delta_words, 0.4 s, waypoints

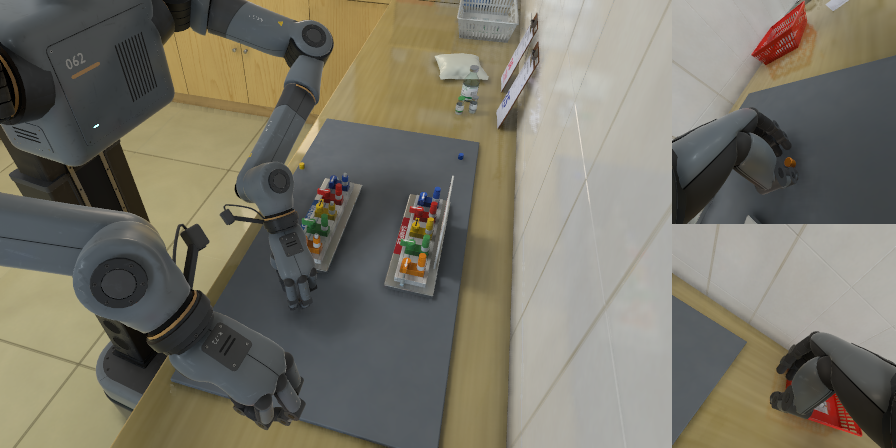R -83 504 247, 1 100 0, 93 -1 -37, 28, tips 17 24 123, 25 68 125, 6 69 124, -13 40 67. L -87 717 557, 0 100 0, -47 0 88, 28, tips 17 -24 124, 25 -69 125, 6 -68 124, -13 -40 67. Base. Camera 755, 0 69 72, 100 0 0

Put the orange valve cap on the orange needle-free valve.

R right 0 open 1t500500500i500500500m500500500r500500500 L down 9 tipaway 0 close 13t500493500i499509500m500507500r500500500 B500500500
